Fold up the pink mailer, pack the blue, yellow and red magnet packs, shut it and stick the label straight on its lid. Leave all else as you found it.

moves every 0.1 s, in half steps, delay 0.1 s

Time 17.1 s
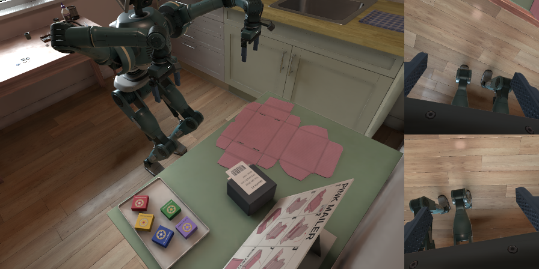C546 R459649449500600500444500417110e384590450 L547657526500600499444499417110e529615599

hold
R500496500 L500496500
R500482500e500482500 L500482500e500482500
R500466500e500464500 L500466500e500464500
R500452500e500454500 L500452500e500454500
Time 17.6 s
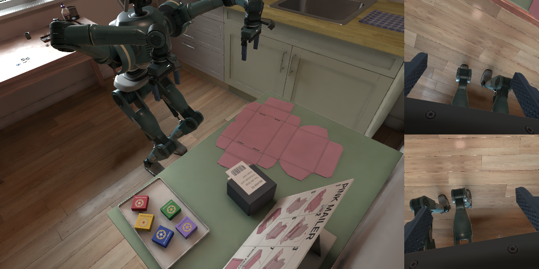C546 R459646449500600500444500417110e384589450 L547654526500600499444499417110e529614599

R500446500e500454502 L500448500e498454498
R500448500e500456502 L500450500e498456498
R500460500e500460500 L500458500e500460500
R500462500e500460500 L500460500e500460500
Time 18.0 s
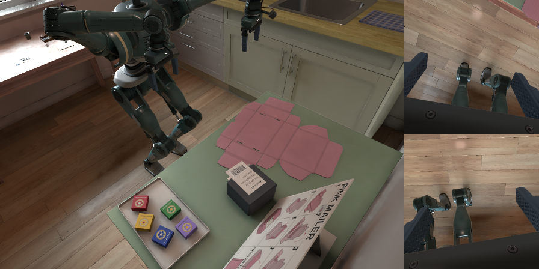C546 R459635449500600500444500417110e384579450 L547643527500600499444499417110e529604598

R500464500e500460500 L500464500e500460500
R500462500e500460500 L500464500e500462500
R500470500e500462498 L500470500e502464502
R500486500e501476496 Le502478502
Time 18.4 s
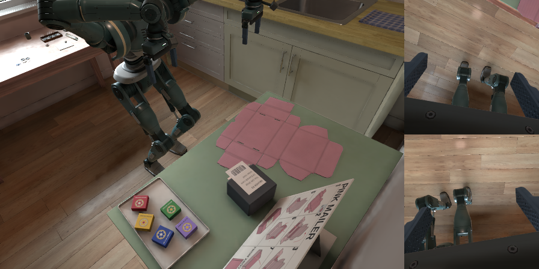C546 R459627449500600500444500417110e384570450 L547635526500600499444499417110e529595598

L500498500
hold
hold
hold
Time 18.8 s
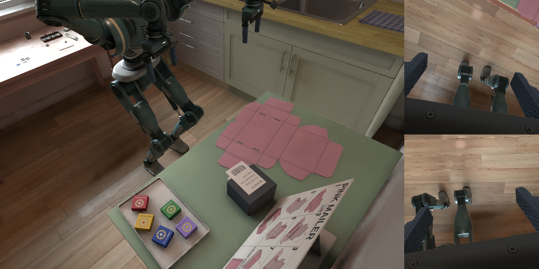C546 R459626449500600500444500417110e384567450 L547635526500600499444499417110e529592599

L500498500
B505501498
B516502492
B529503486
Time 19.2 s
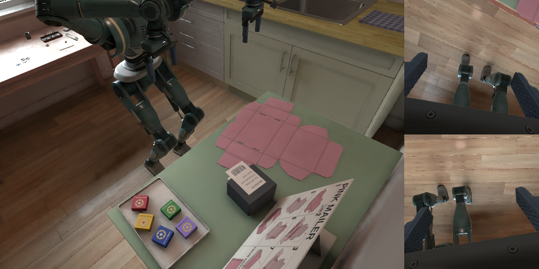C546 R459626448500600500443500418110e384567450 L548634525500600499444499417110e530592598

R505502497 B542504480
B552505476
B558506472
B561506471
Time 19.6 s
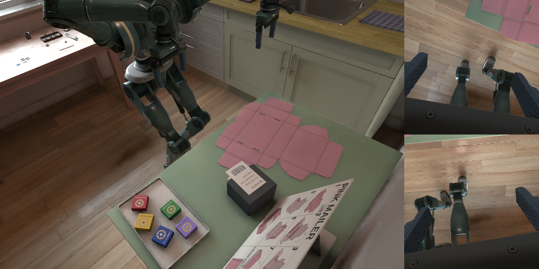C546 R467626438500600500439500421110e393567443 L560634511500600499440499420110e547592584

B561506470
B559506471
B554505474
B546505479
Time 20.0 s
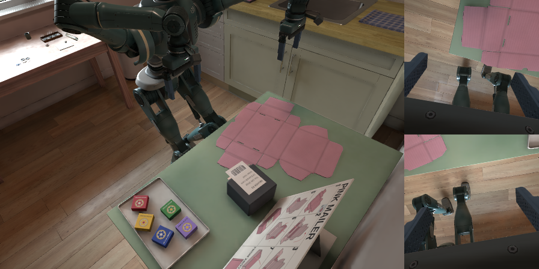C546 R480626421500600500432500427110e405567433 L578634484500600499433499426110e571592559

B535504483
B523503488
hold
hold
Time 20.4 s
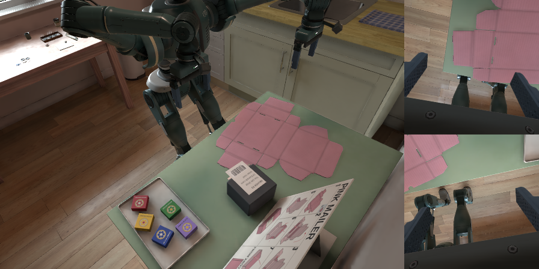C546 R487626409500600500428500430110e413567426 L589635467499600499429499430110e585592542

hold
hold
hold
hold
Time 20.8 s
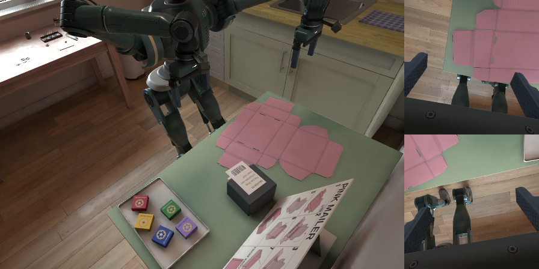C546 R486626410500600500428500430110e413567426 L588634468500600499429499430110e585592542

hold
hold
Re503490507
Re505480515
R500500500500500500460e506476521 L500500500500500500460
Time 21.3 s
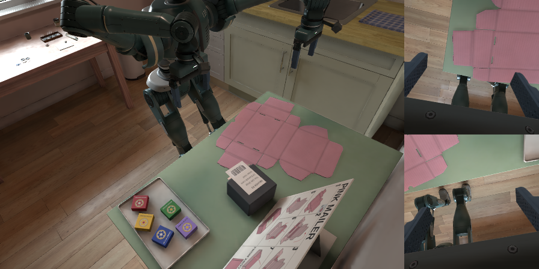C546 R486626409500600500428500430110e413567426 L588634468500600499429499430110e585592542

R505496497506512489460e492484521 L502506502500504500460
R510486492514530470460 L506512503498510498460
R515478484520540457468 L508516503497512495460
R516474480523544453500 L506516503497512495460
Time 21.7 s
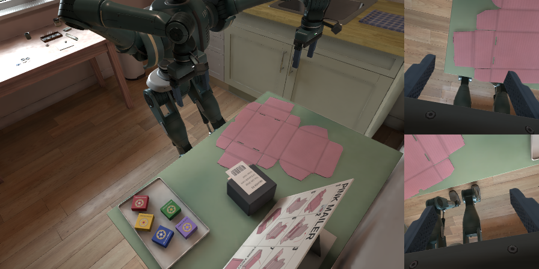C546 R487625409510599504422511438091e410564429 L589636468500600499427499432087e585593543

R518470479524544456500 L508518503497514495466
R517466475526542456500 L508518503496514497500
R516462470527542454500 L508516503496514497500
R512458466529542454500 L506516503499514496500
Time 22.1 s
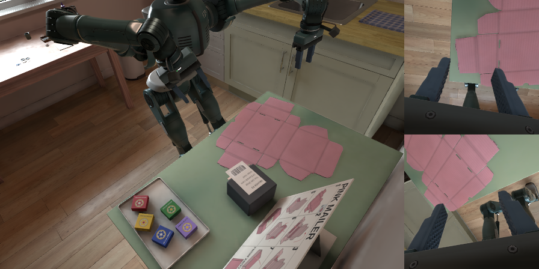C546 R490619405541590512416543466068e397575427 L590639469503600496421500439055e587595546

R511456463530540457500 L506516503499514496500
R507456459530540457500 L508516503497512495500
R504456454532540457500 L508516503497512495500
R499456451534538455500 L506516503497514495500
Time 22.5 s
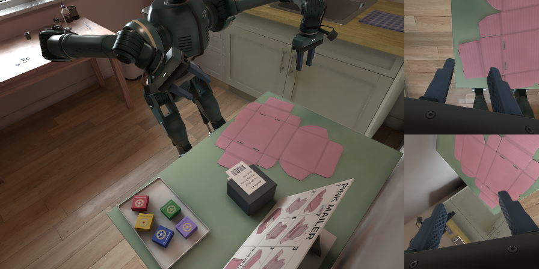C546 R493608396576565511434575509068e388587426 L592643470506600494415502448044e588597548

R495458448534536455500 L506514503497514495500
R492460444536536458500 L506514503497514495500
R490462441538534458500 L506514503497514495500
R487466439540532458500 L505514505499514496500
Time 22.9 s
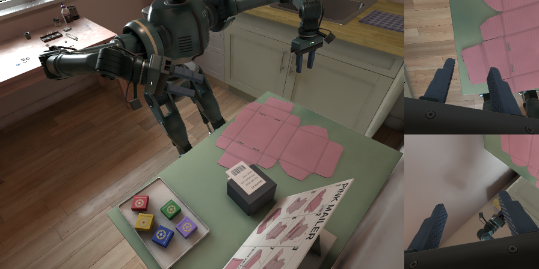C546 R492599385594535501469584545068e382601426 L593646470509599490410504457044e589599550

R483474436542532459500 L505514505499514496500
R481480436544532459500 L504514503497514495500
R479486435544530459500 L504514503497514495500
R479494435546528460500 L504514503497514493500e502500513
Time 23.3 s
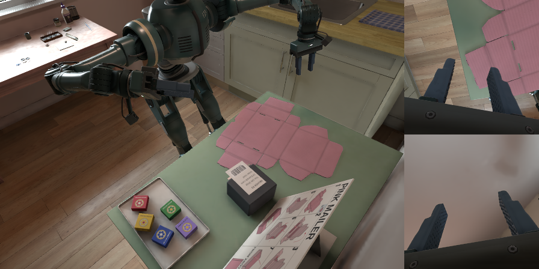C546 R489593371599507484507568573068e381615425 L594649471511599488406506467044e589600553

R482504434550526462500 L503512505497514493500
R483512434550524462500 L503510505497514495500
R487520437551522465500 L505514505497514495500
R491528439553522465500 L504514503497516493500
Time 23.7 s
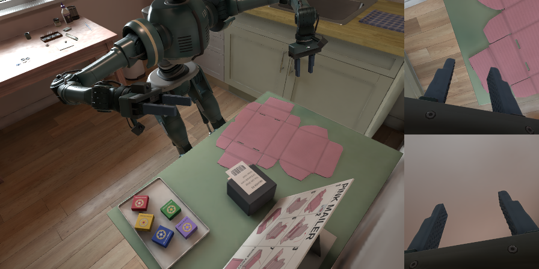C546 R485593357593488464537531587068e381623425 L595652472514598484403510477044e590601556

R497534449548518470500 L502512502499514494500
R503536460543514475500 L502510502499512496500
R506536465538512479500 L502508502499512496500
R507534473534512482500 L501506504499510496500
